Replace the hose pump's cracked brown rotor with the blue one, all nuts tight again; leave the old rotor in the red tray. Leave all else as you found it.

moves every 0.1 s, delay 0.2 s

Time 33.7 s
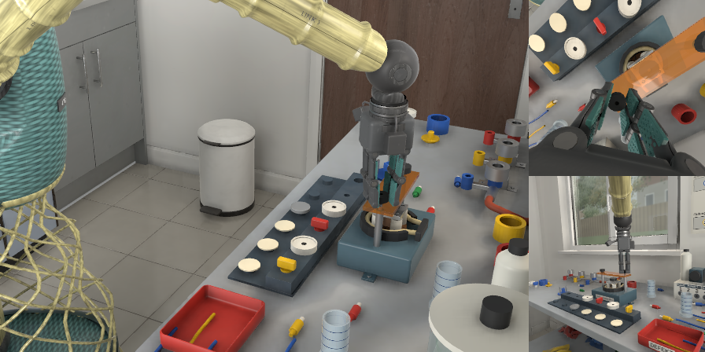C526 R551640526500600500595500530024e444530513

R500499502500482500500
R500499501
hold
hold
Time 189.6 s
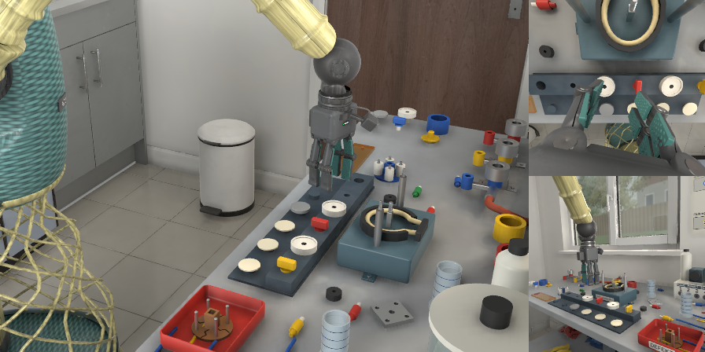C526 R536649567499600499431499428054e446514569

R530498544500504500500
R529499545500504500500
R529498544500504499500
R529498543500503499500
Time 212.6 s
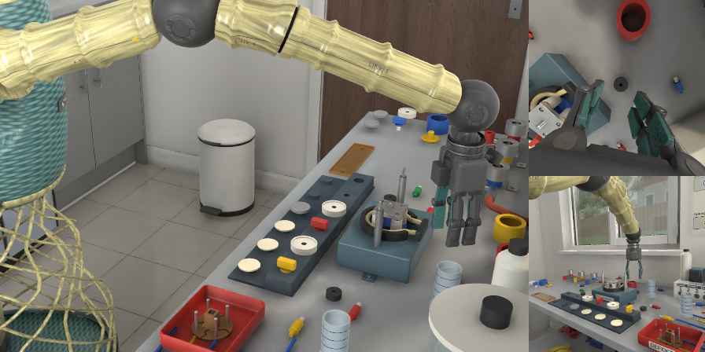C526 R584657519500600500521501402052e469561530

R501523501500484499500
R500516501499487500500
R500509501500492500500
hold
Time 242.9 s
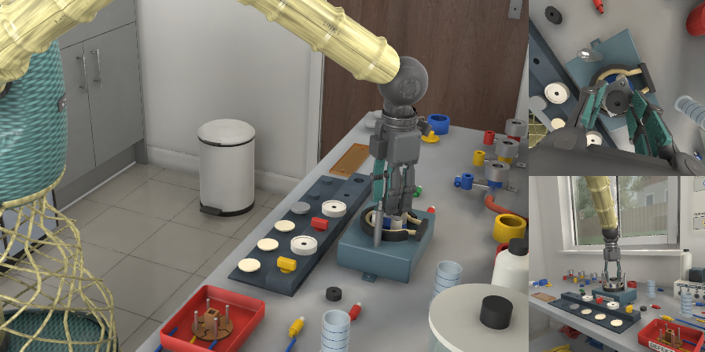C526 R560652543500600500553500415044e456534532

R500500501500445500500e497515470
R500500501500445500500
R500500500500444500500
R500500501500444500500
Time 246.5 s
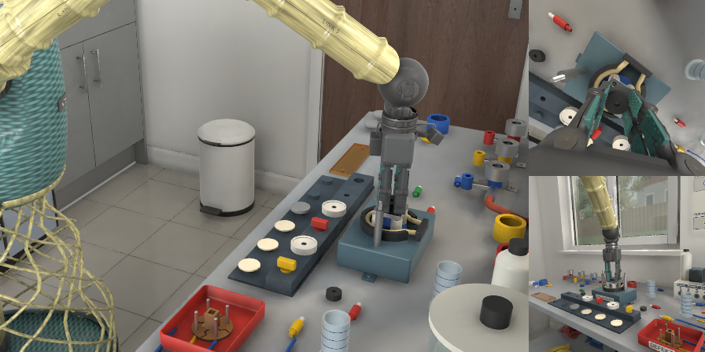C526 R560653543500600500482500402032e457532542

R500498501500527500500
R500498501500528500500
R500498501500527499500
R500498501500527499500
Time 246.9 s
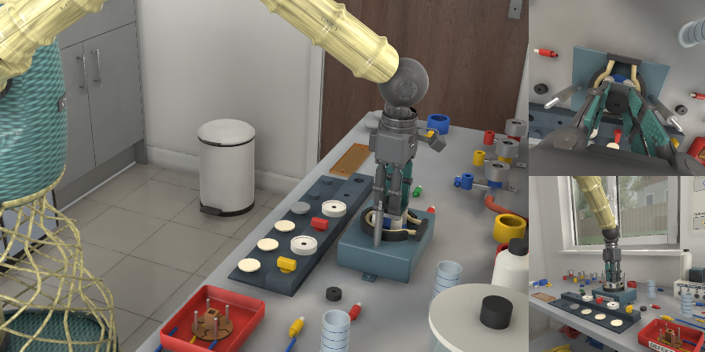C526 R560653543500600500439500421032e458531551

R500498501500528500500
R500498501500527500500
R500499501500491500500
hold
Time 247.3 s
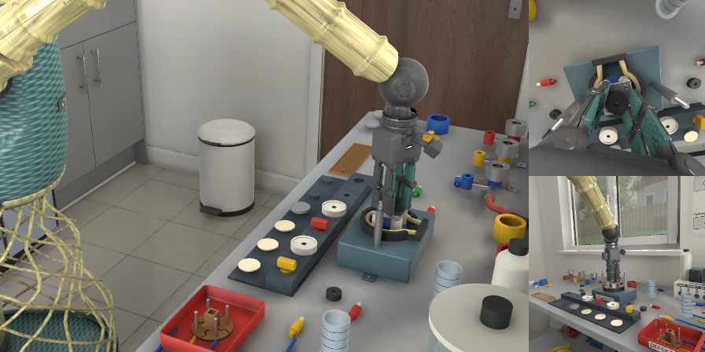C526 R560653543499600500415499447033e459531557

hold
R500500501500498500504
hold
R500500501500502500500
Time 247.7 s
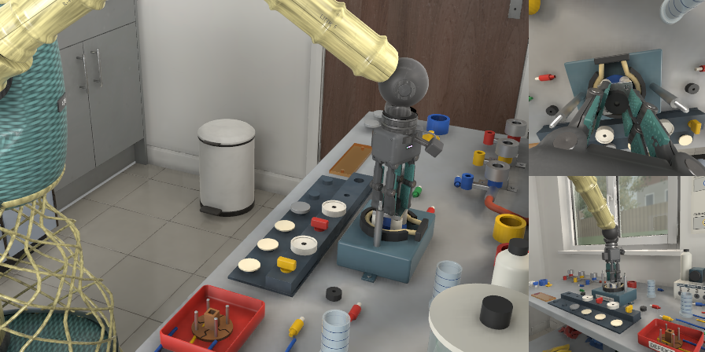C526 R560653543500600500423499436032e459531556

R500500501500508500500
R500500501500513500500
R500500501500515500500
R500500501500516500500
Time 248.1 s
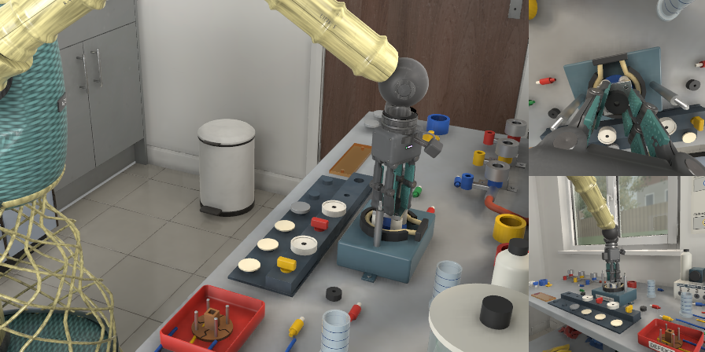C526 R560653543499600500418499443032e459531557

R500499501500516500500
R500499501500516500500
R500499501500517499500
R500499501500515499500
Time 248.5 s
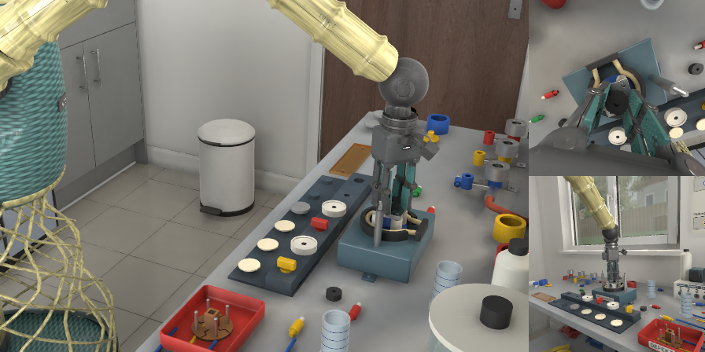C526 R560653543499600500407499463033e460531561

R500499501500509500490
hold
hold
hold
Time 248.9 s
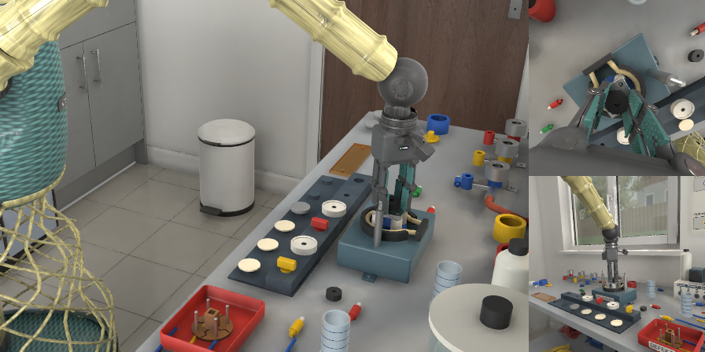C526 R560653543500600500403500474033e460531563

hold
R500499501500502500511
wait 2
R499499500500502500500
R499497500
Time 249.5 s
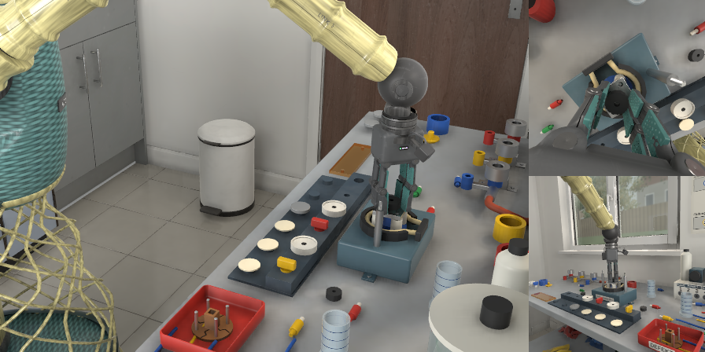C526 R560653543500600500403500475044e460531563

R499490500
R500483501500497500500
R499478502500489500500
R499476505500483500500
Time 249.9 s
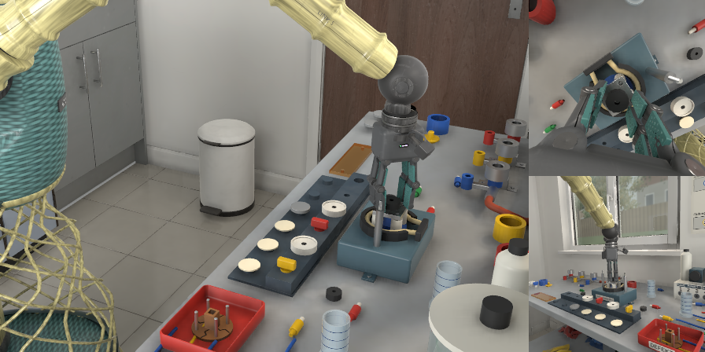C526 R560650543500600500403500476044e458529563

R499474509500482500500
R499475515500482500500
R499478522500481500500
R499484528500481500500
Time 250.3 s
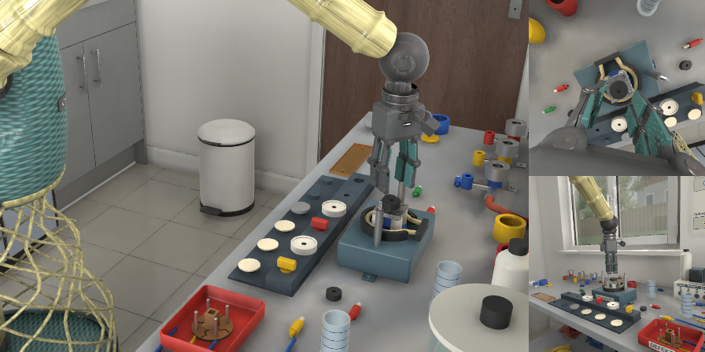C526 R559641545500600500410500456044e455525562

R499491533500482500500
R498496535500482500500
R498500536500482500500
R498503538500481500500
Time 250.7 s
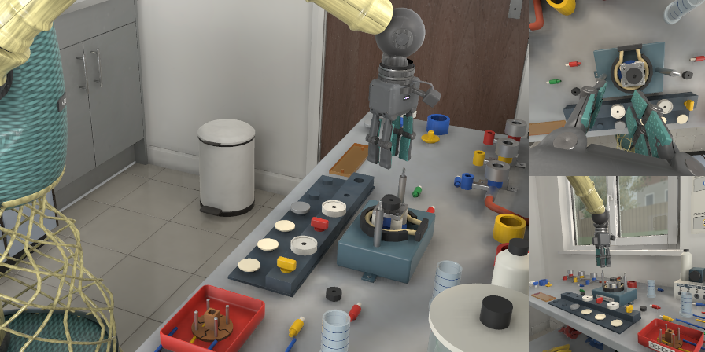C526 R559634558500600500428500431044e452520565

R498505538500481500500
R498507537500482500500
R498508536501482500500e504504504
R498508536501481500530e504505504
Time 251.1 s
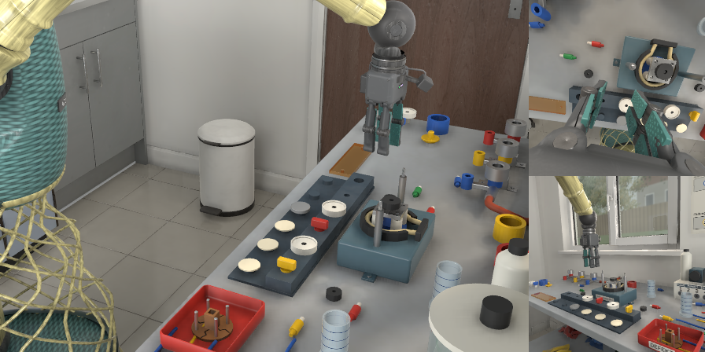C526 R558635574501600500450500413044e452521569

R499508536500481500500e505506507
R498508537500482500500
R498508537500482500500
R498508536500482500500
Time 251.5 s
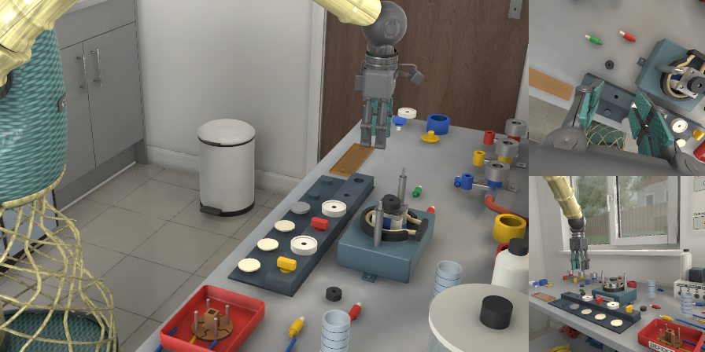C526 R557639590500600500477500403074e454523572

R499508535500482500500
R499508536500481500500
R498508537500481500500
R498509537500482500500
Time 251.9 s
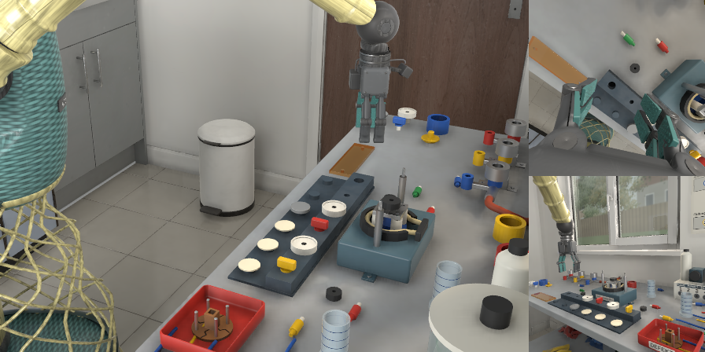C526 R557642605500600500504500400074e456526578

R498509536500482500500
R498510535501482500500
R498511535501482500500
R498514534500481500500
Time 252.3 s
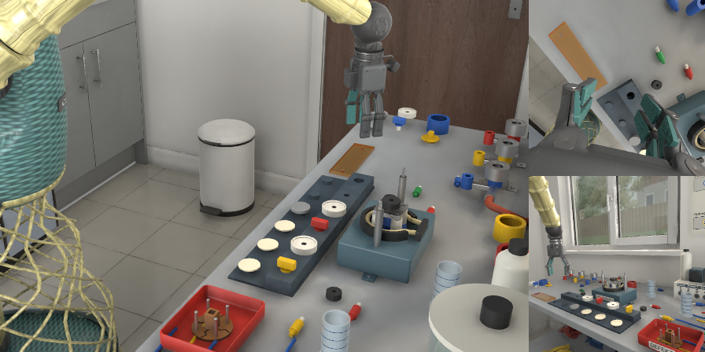C526 R556646621500600499532499405074e459531583

R499516533500481500500
R498519531500482500500
R498522528500482499500
R499524525500482499500
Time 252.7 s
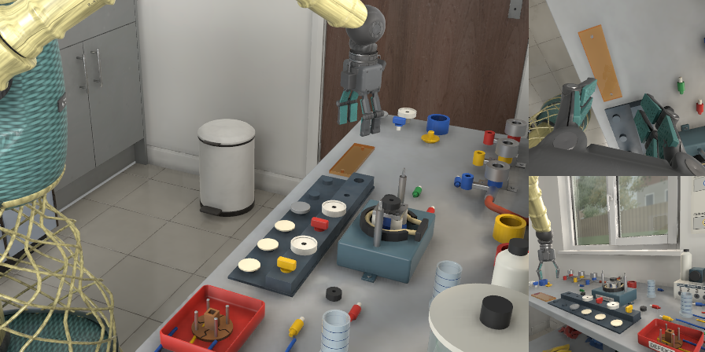C526 R555652634500600500554500416074e461536587

R499525519501482500500
R500524512501481500500
R500520506500482500500
R499515503500484500500e507512493
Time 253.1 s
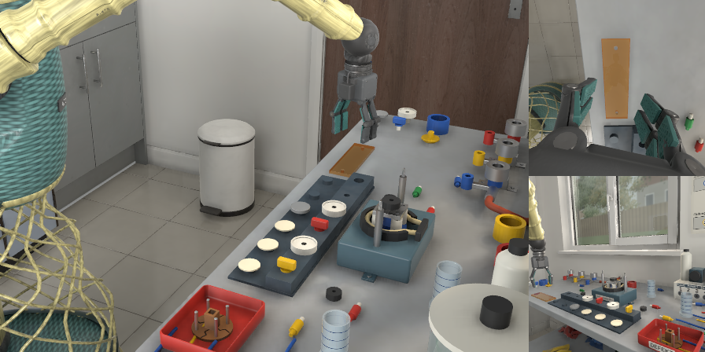C526 R555663646500600500577500437074e467546591

R499509501500487499500e506508492
R500506500500491499500e503504495
R500502500
hold
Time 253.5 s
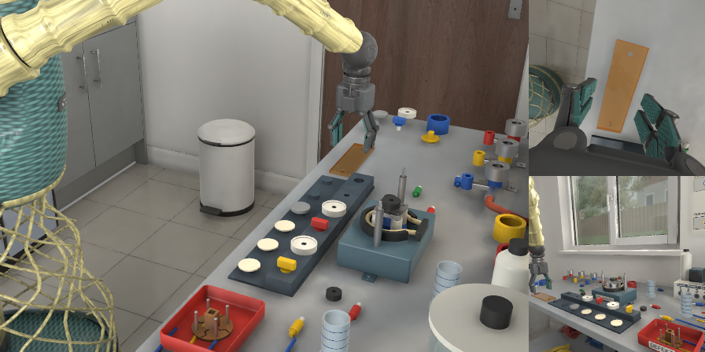C526 R555669647500600500589500455074e469550589

hold
hold
hold
hold
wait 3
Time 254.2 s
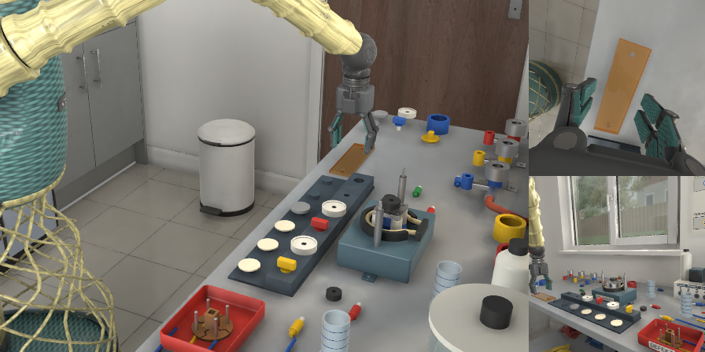C526 R555669647501600500590499457074e469550589

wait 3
R501505499500500501494
R502510499500501501500
R502515499
R501515499
R500512499
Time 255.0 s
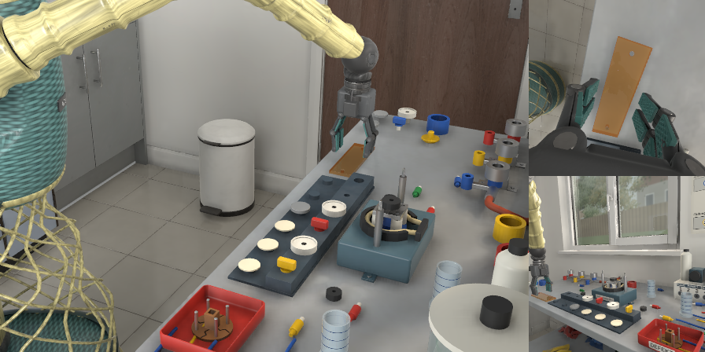C526 R556673646500600500590500456068e470553589

R500508500
R500505500
R500503500
hold
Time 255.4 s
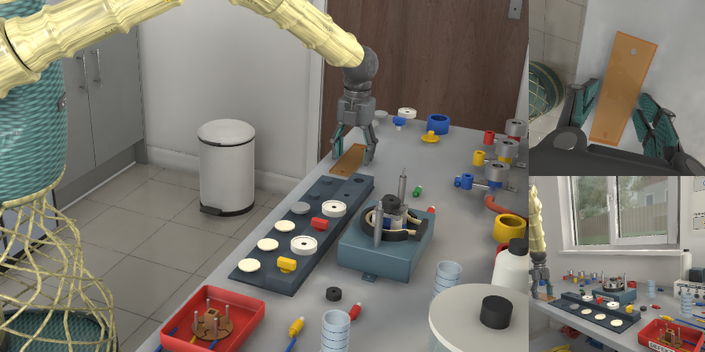C526 R556677646500600500590500456068e471555590

R499500500500500500480
hold
hold
hold
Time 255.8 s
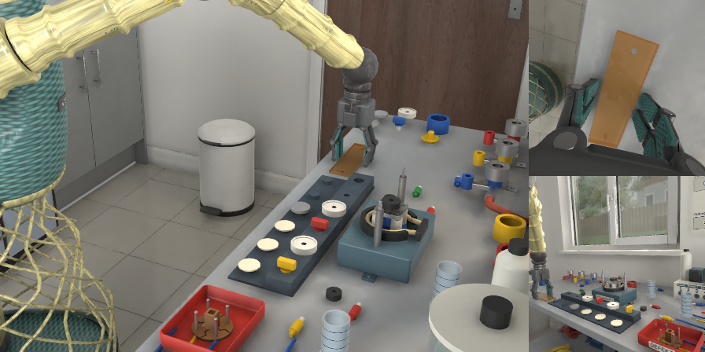C526 R555677646500600500590500456055e471555590

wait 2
R500498500
R500493500
R500480500
R500467500
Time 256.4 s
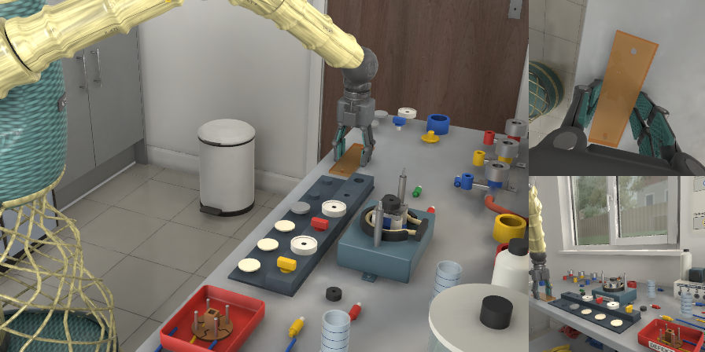C526 R556677646500600500590500456055e471554589

R500454498
R499448494
R500447486
R500452477
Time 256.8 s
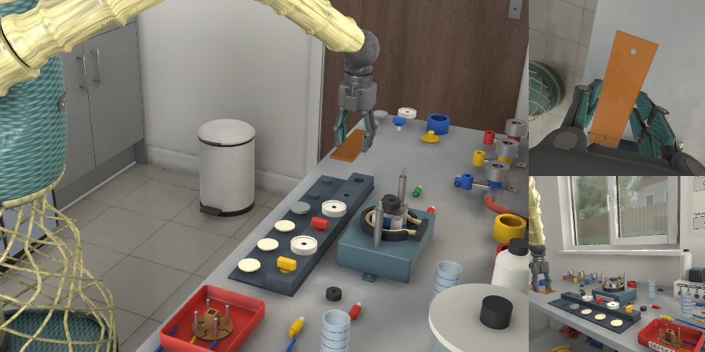C526 R556665646500600500590500456055e468547588

R500461466
R500472456e491481466
R500483449
R501490447
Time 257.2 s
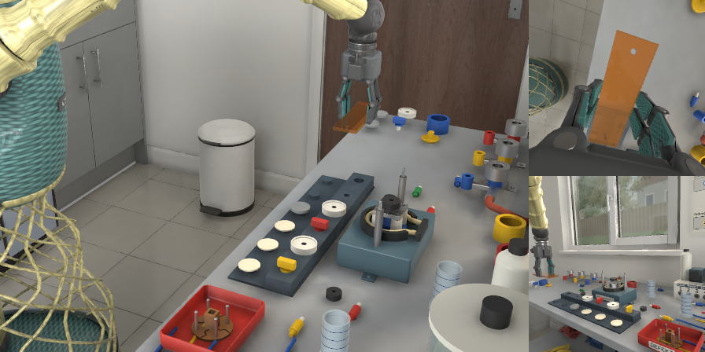C526 R556643634500600500590500456055e461533576

R500493446
R500493446
R500493445
R500495446
